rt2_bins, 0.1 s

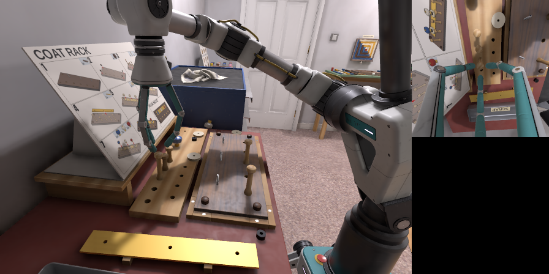R 666 35 122, -1 0 -100, -73 68 1, 30, tips 0 -22 200, 19 11 200, -19 11 200. Base. Camera 551 505 362, 0 -91 -42, -100 -1 3

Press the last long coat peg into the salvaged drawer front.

0 128 128 128 128 128 128 211 128 128 128 128 128 128 128 128 128 128 128 128
